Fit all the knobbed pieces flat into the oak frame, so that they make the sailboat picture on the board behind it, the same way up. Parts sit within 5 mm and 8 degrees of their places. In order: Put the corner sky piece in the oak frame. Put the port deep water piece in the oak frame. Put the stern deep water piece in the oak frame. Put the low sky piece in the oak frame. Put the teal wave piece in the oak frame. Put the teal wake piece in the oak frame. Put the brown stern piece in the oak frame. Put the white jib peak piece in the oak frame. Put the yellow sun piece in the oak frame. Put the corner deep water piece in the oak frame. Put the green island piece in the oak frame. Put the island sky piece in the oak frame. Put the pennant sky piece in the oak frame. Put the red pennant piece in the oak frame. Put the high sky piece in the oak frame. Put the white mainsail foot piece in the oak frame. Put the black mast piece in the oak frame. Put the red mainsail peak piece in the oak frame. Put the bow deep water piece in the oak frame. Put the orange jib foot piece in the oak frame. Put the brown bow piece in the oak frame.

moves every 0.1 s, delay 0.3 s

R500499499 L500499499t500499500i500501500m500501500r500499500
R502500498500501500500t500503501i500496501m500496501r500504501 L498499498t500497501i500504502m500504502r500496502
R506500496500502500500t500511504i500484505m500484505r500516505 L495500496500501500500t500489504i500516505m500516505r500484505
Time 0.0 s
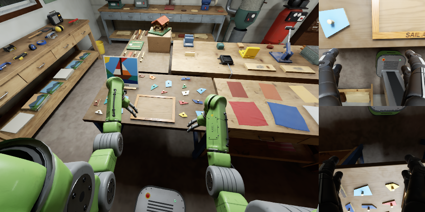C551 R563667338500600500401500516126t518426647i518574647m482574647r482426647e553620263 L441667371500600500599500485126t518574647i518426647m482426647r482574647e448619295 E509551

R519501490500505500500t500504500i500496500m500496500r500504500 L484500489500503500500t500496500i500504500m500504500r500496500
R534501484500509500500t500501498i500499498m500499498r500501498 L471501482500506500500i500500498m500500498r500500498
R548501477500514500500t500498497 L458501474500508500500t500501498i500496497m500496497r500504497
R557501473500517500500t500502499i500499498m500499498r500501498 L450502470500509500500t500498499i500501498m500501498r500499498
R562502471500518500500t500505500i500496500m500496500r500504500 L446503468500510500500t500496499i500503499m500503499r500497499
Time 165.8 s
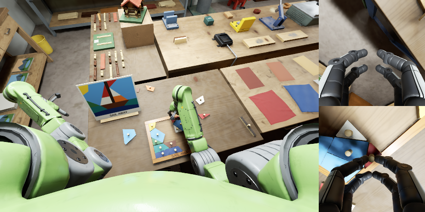C562 R526682329500600500412500548009t518487647i518512647m482508644r482493645e546634256 L352667322500600500587500451017t518517646i518484646m482484646r482516646e413611275 E500562

R503503500
R504502500
R503501500
R502500500
R501500500
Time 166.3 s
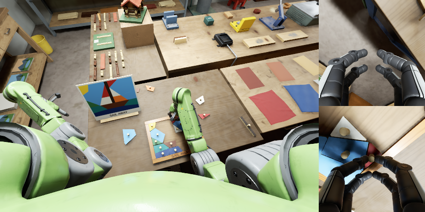C562 R527685329500600500412500548009t518487647i518512647m482508644r482493645e546635255 L352667322500600500587500451017t518517646i518484646m482484646r482516646e413611275 E500562

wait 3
Rt500503499i500497499
Rt500499500i500499500m500499500r500501500
Ri500501500m500501500r500499500
Rt500498500i500502500m500502500r500498500
Rt500498500i500503500m500503500r500497500
Rt500497500i500503500m500504500r500496500
Rt500498500i500503500m500505501r500495501
Rm500505502r500495502
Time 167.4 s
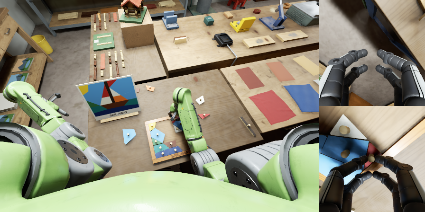C562 R527686329500600500412500548013t518485647i518514647m482509645r482491645e546635256 L352667322500600500587500451017t518517646i518484646m482484646r482516646e413611275 E500562

Rm500504502r500495502
Rm500503501
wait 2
R501496499m500501500r500499500
R501490499
R497483498
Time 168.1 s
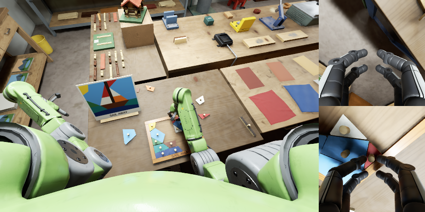C562 R527686329500600500412500548018t518483647i518517647m482516646r482484647e546635256 L352667322500600500587500451017t518517646i518484646m482484646r482516646e413611275 E500562

R491480496500499500500
R477484491500496500500
R462491486500494500500
R448496481500493500500
R441498479500493501500
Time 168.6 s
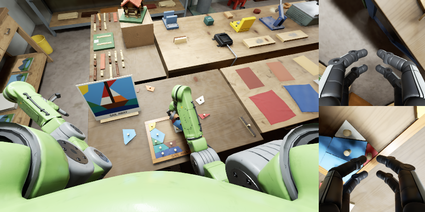C562 R522678328500600501411500546018t518483647i518517647m482517646r482483647e545633256 L352667322500600500587500451017t518517646i518484646m482484646r482516646e413611275 E500562

R438500478499492501500
R437500478499492501500
R437499478500492501500
R437499477500492501500
R437500477500492501500
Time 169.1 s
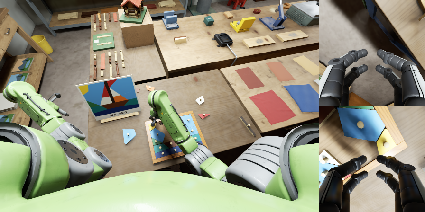C562 R492677318501600500406501533018t518483647i518517647m482517647r482483647e538633259 L352667322500600500587500451017t518517646i518484646m482484646r482516646e413611275 E500562

R438500478499492502500
R444501480499493502500
R453502483500494502500
R469503488500496501500
R484503493500497501500
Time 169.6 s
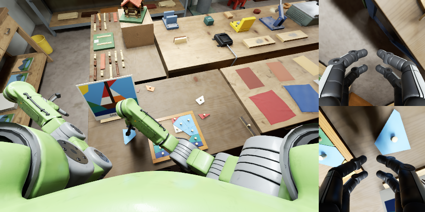C562 R460678307501600500402501520018t518483647i518517647m482517647r482483647e522631264 L352667322500600500587500451017t518517646i518484646m482484646r482516646e413611275 E500562

R495502497
hold
R501499500
hold
hold
